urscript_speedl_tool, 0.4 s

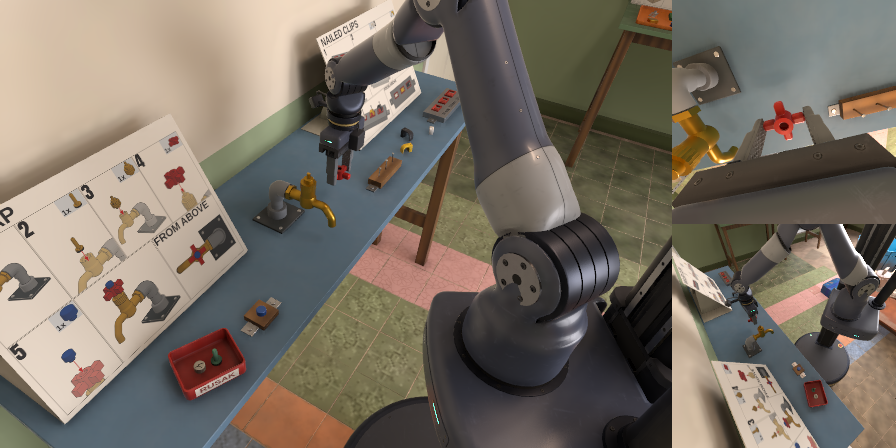R 42 601 851, -1 100 0, 50 1 87, 55. Camera 686, 4 66 75, 100 -6 0

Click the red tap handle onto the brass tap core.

speedl(in_tool([0.002, -0.054, -0.204, 0.00, 0.00, 0.00]), a=5)
rq_move(151)
